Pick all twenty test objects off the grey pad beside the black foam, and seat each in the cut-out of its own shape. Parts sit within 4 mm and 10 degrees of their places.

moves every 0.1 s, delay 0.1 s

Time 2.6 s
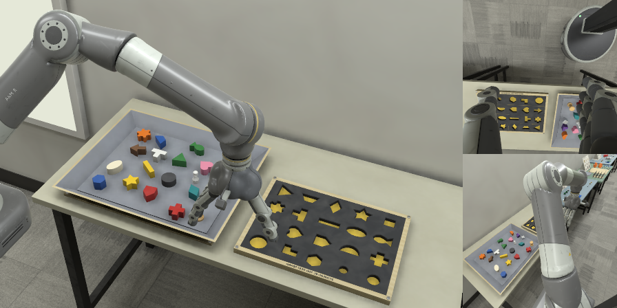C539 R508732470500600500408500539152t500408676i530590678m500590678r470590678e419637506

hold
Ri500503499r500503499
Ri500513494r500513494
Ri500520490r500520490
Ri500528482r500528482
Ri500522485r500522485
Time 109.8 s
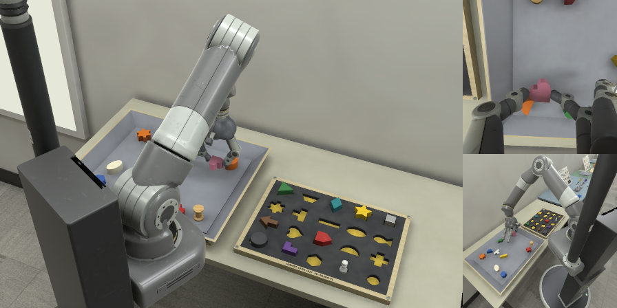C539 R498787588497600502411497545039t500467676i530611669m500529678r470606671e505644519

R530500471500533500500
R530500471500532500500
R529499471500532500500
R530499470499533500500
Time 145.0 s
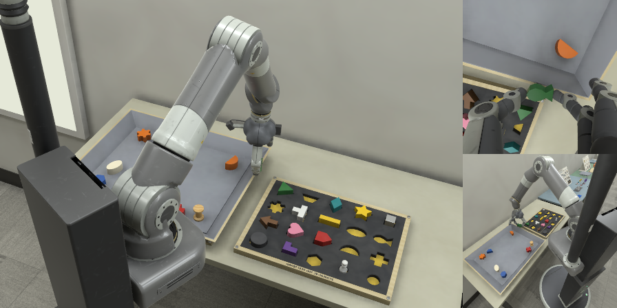C539 R534787585501600503526497597048t500462676i530601674m500534678r470600674e508646519

R556500463499531500500
R555500464499532499500
R555500464500532499500
R556499463500531499500
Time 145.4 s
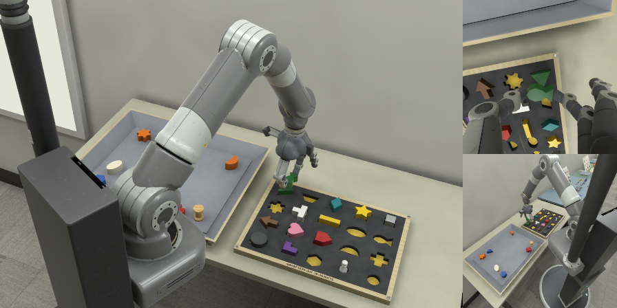C539 R558787567502600502569497572048t500462676i530601674m500534678r470600674e515646512

R556499462500531500500
R555500463500531500500
R555501463500531499500
R556500464500531499500
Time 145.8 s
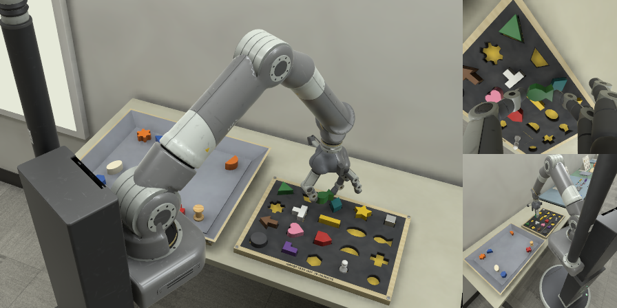C539 R583787550503600501595497531048t500462676i530601674m500534678r470600674e523649507

R556500464500532500500
R555500464500531500500
R551502466500529499500
R546504470500526499500
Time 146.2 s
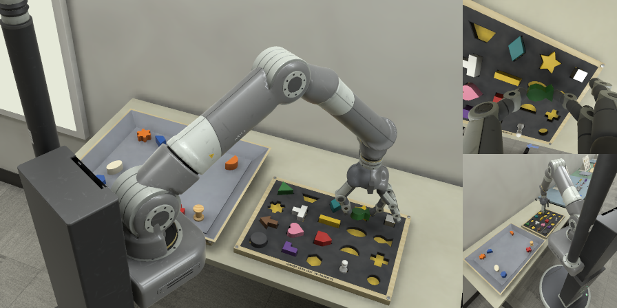C539 R607787533503600499599497483048t500462676i530601674m500534678r470600674e532658503

R535509477500519499500
R524514484500513499500
R512515492500507499500
R504513497
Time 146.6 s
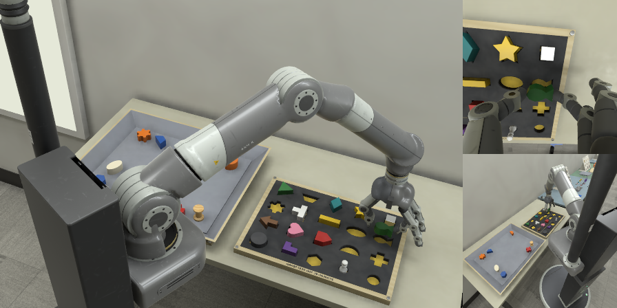C539 R618793525502600498592497461048t500462676i530601674m500534678r470600674e539667501

R501509500
R500505500500500499500
hold
hold
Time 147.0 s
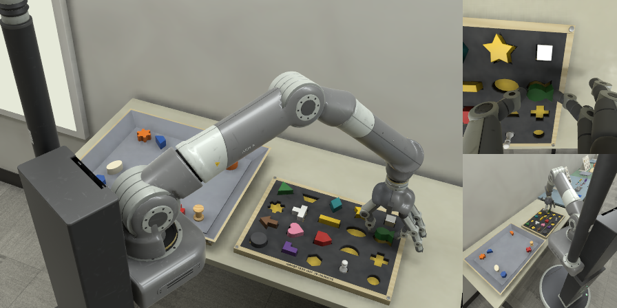C539 R618796525503600498592496461048t500462676i530601674m500534678r470600674e539669502

hold
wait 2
R499502500
R499504501
R500505501
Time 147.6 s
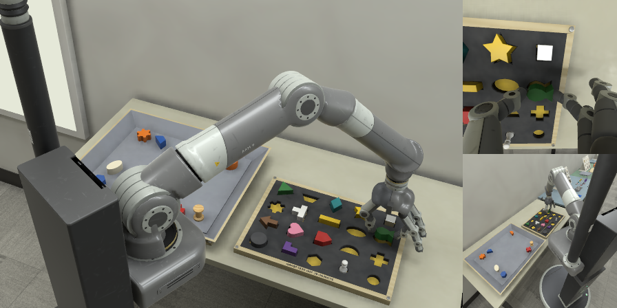C539 R618796525503600498592496461048t500462676i530601674m500534678r470600674e539669502

R500506500
R500507499
R500506500
R500504500
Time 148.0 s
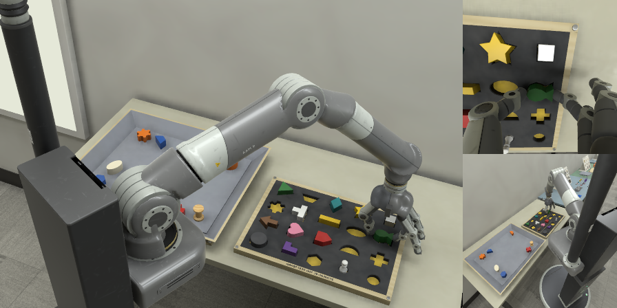C539 R618799525503600498592496461048t500462676i530601674m500534678r470600674e540671502

R500502500
R500501500
hold
hold
hold
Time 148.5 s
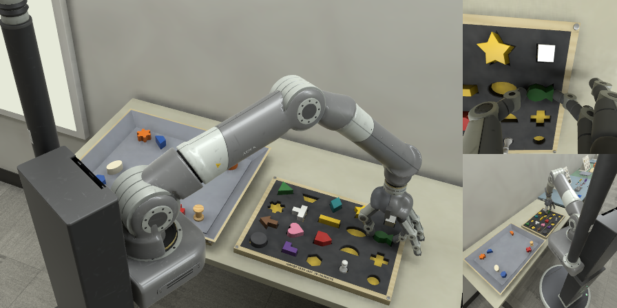C539 R618800525503600498592496461048t500462676i530601674m500534678r470600674e540672502

hold
Rt500503499m500496499
R500502500t500499500m500499500
Rt500498500m500502500
R500501500500500500500t500497500m500503500
R499499500t500495500m500504500
R499495500t500493500i500507496m500505499r500507496
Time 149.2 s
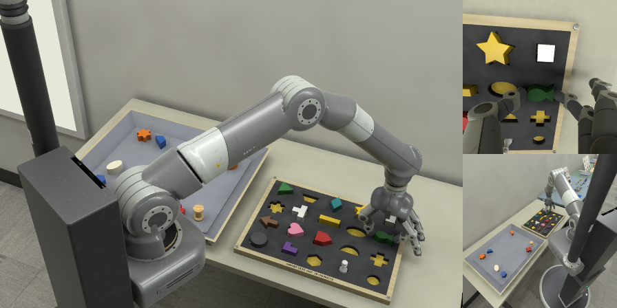C539 R618800525503600499592497461052t500461676i530601674m500537679r470600674e540672502

R498487501t500495500i500515490r500515491
R496480502t500505500i500523483m500494500r500524484
R487479504500501500500t500505500m500495500
R476482507
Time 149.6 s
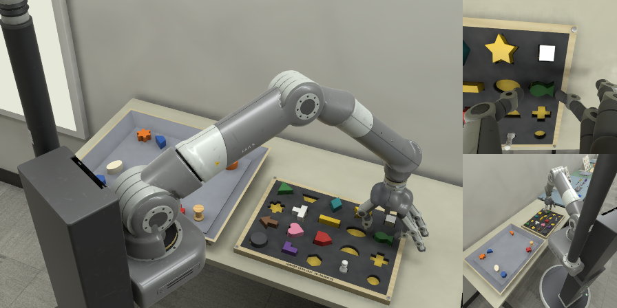C539 R616793526503600499592496461056t500459676i530617663m500538678r470619662e537665502

R464489512500502500500t500505500m500496500
R453495515500503500500t500502499i500501500m500496499r500501499
R446499517500503501500t500505499i500498503m500492498r500498502
R443500518500503501500t500501500i500500501m500498500r500502498
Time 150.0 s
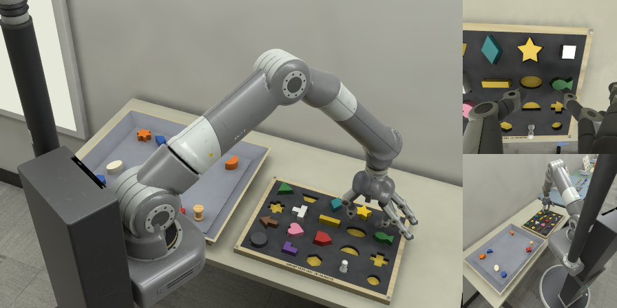C539 R599789532504600499591496458047t500463676i530625656m500533678r470623659e526653507

R442500518499503501500t500504500i500497503m500496500r500500499e471479512
R442500518499504501500t500500501i500501499m500500501r500503497
R442500518500504500500m500502501r500505496
R442500518500503500500r500503497
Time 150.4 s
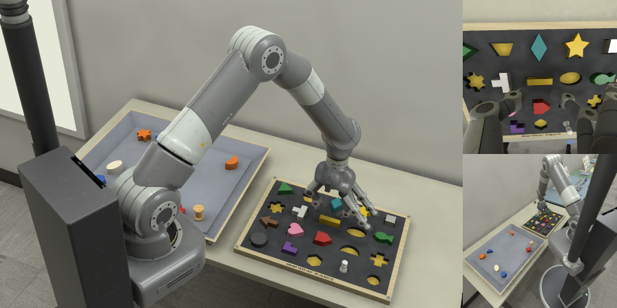C539 R573789541503600499588496453041t500466676i530623659m500530678r470620661e512644513

R442500519500503501500i500502498r500505496
R443500519500503501500m500501500r500502498
R443500518499503501500t500501500
R442500518499503501500i500503497
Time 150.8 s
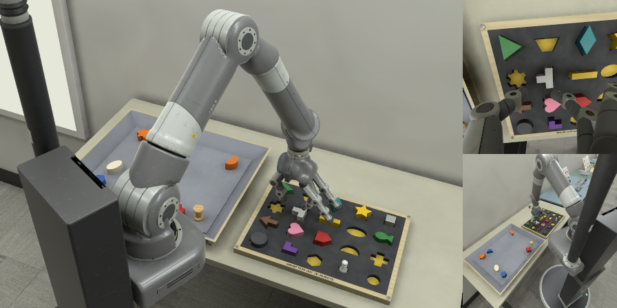C539 R547789550503600499585496448044t500465676i530622659m500532678r470624657e497639519

R442500518500503500500
R443500518500503500500
R442500518500503501500
R442500518500503501500
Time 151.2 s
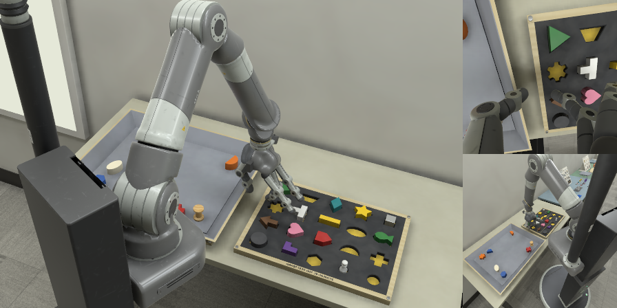C539 R521789559503600498583496444044t500465676i530622659m500532678r470625657e480636523

R443500519500503500500
R442500518500503500500
R442500518500503501500
R443500518500503501500
